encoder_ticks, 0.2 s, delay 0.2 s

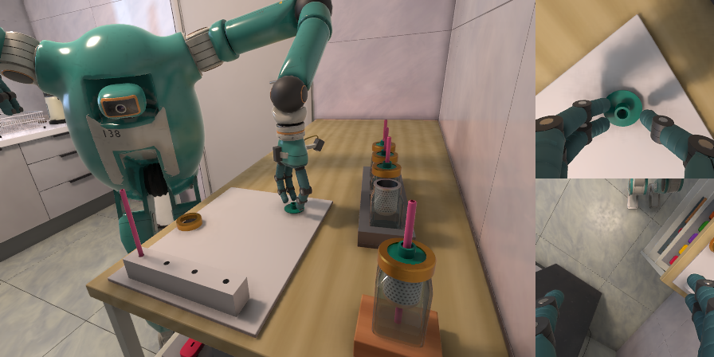R joints 132 75 -99 115 120 -84 -29, 395 -193 303, 0 0 -100, 0 100 0, 126, tips 0 -75 146, 12 74 147, -12 74 147. L joints 100 84 -114 110 -87 54 53, 413 364 37, 0 0 -100, 98 18 0, 31, tips 0 25 145, 12 -23 147, -12 -23 146. Torso joints 467. Base. Camera 981 178 337, -90 20 -38, 25 96 -8
3556,2903,917,3354,3413,1096,1717,126,0,-75,146,12,74,147,-12,74,147,3185,3001,751,3296,1063,2666,2650,31,0,25,145,12,-23,147,-12,-23,146,467,0,0,2048

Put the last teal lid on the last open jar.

3556,2903,917,3354,3413,1096,1717,126,0,-75,146,12,74,147,-12,74,147,3177,2996,750,3292,1057,2658,2653,18,0,18,145,12,-15,147,-12,-15,146,467,0,0,2048
